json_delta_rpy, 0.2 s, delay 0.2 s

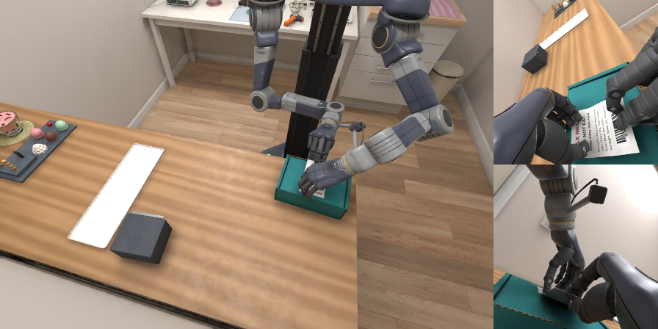R 455 102 108, 85 -2 -53, 52 -17 84, 0, tips 14 39 123, 24 50 125, 6 52 124, -10 43 56, -22 42 51. L 536 103 90, 1 -1 -100, -34 94 -1, 30, tips 15 -24 124, 21 -69 125, 4 -69 125, -12 -70 122, -28 -72 109. Base. Camera 949 41 712, -55 -21 -81, -34 94 -1

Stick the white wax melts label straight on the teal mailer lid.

{"right": {"grip": 0.05, "thumb": {"thumb_x": -0.4, "thumb_y": -3.0, "thumb_z": 0.1}, "index": {"index_x": 0.9, "index_y": 3.9, "index_z": 1.0}, "middle": {"middle_x": -0.1, "middle_y": 3.7, "middle_z": -0.2}}, "left": {"grip": 0.31, "thumb": {"thumb_x": 1.1, "thumb_y": -1.0, "thumb_z": -0.2}}}
